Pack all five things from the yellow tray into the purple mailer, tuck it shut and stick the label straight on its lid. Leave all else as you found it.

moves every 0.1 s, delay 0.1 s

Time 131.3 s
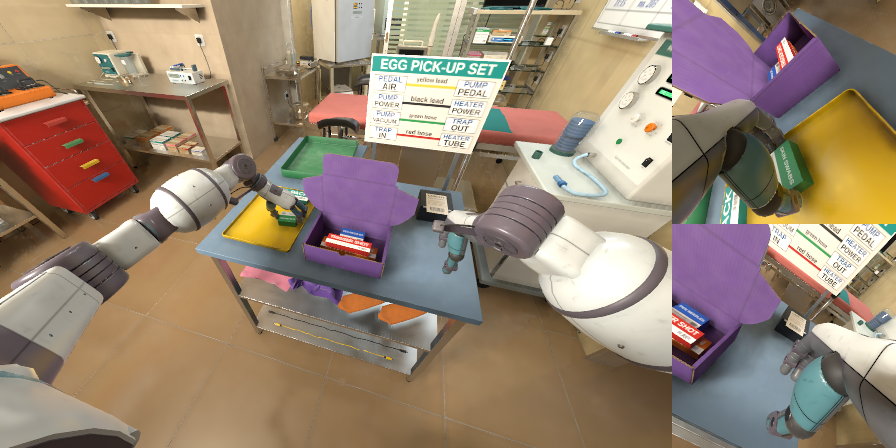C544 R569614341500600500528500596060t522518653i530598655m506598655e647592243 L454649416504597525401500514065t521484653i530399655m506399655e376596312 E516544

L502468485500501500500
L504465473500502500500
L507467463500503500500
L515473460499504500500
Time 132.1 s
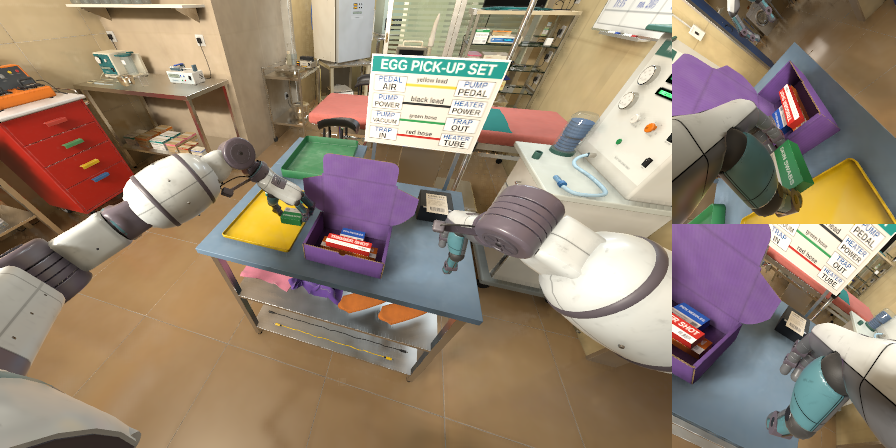C544 R569614341500600500528500596060t522518653i530598655m506598655e647592243 L469627394505596526402499521064t521485653i530400655m506399655e369591309 E516544

L554499491499504499500
L554499491500504500500
L554499491500504500500
L554500491500504499500
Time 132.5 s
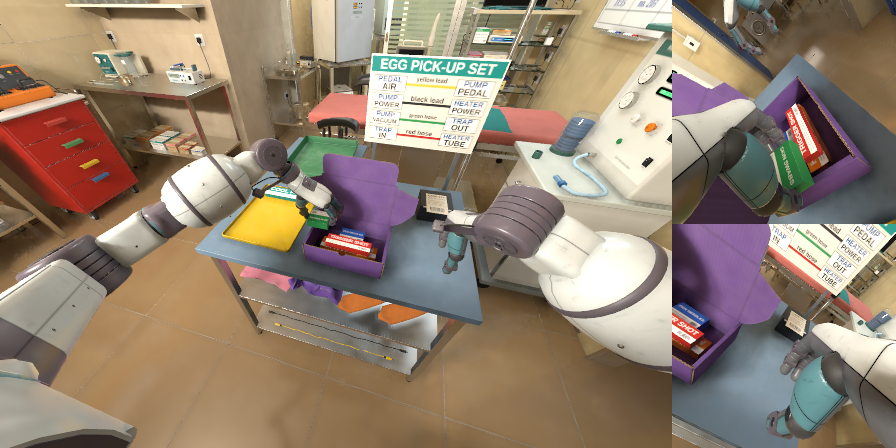C544 R569614341500600500528500596060t522518653i530598655m506598655e647592243 L492627389507597525404500527064t521485653i530400655m506399655e384597317 E516544

L554500492500503499500e536507518
L542499494500503500500
L520499497
hold
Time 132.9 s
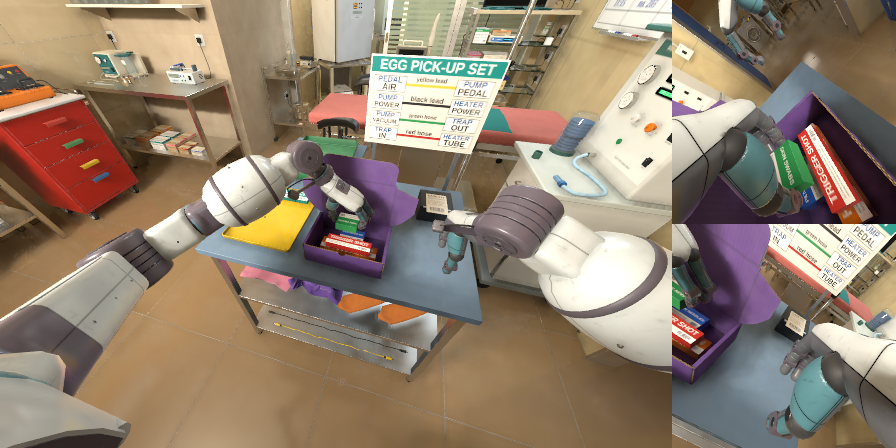C544 R569614341500600500528500596060t522518653i530598655m506598655e646592243 L512627387508597524405500532064t521485653i530400655m506399655e395599323 E516544

hold
hold
L500500500
hold
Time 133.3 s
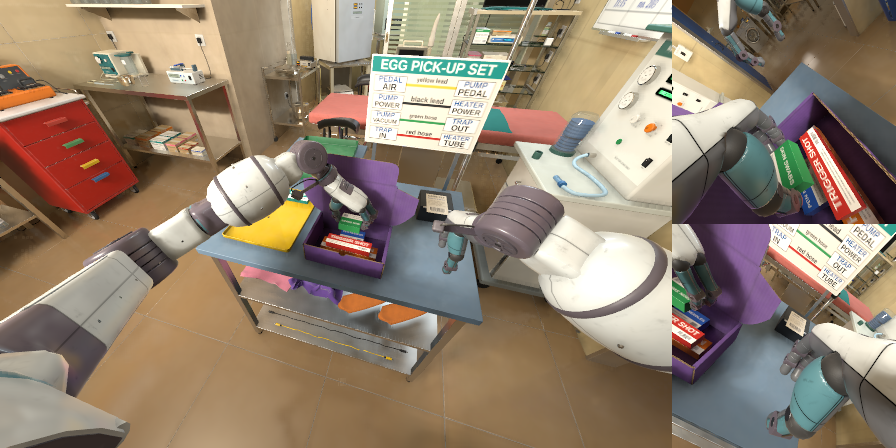C544 R569614341500600500528500596060t522518653i530598655m506598655e647592243 L512627387508597524405500532064t521485653i530400655m506399655e396599323 E516544

hold
L500500500
hold
hold
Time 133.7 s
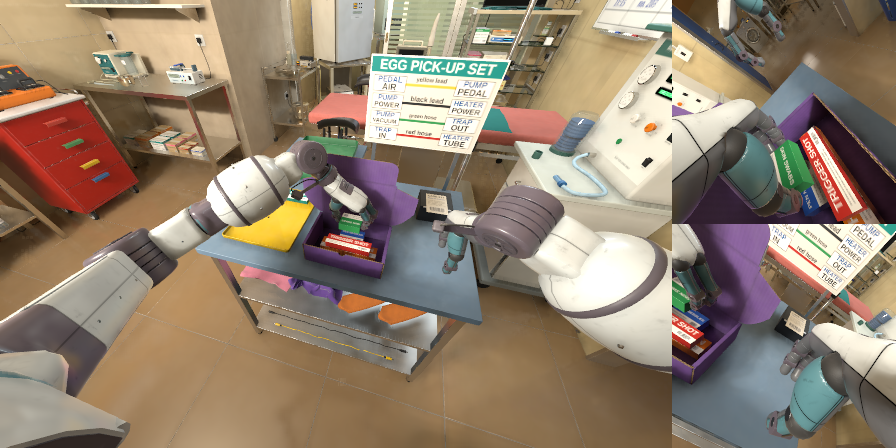C544 R569614341500600500528500596060t522518653i530598655m506598655e647592243 L512627387508597524405500532064t521485653i530400655m506399655e395599323 E516544

hold
L503512508
L505524515
L505531514
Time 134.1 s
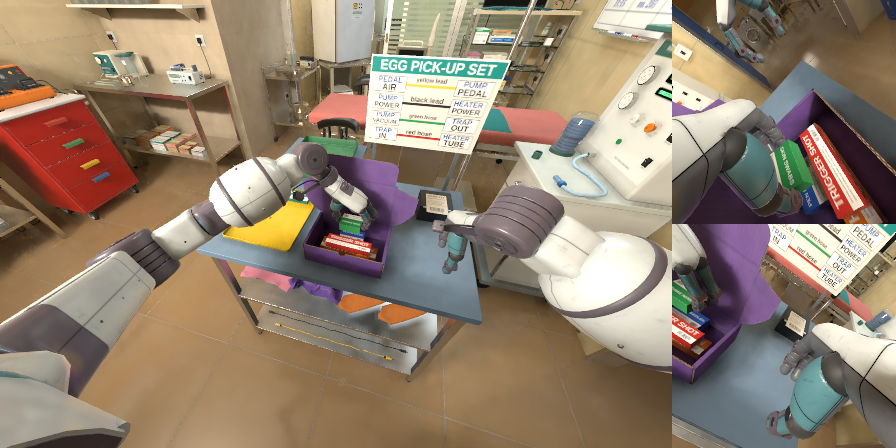C544 R569614341500600500528500596060t522518653i530598655m506598655e647592243 L513632390508597524405500532064t521485653i530400655m506399655e398601324 E516544

L503529508
L501522503t500485498
L500514500
L500509499
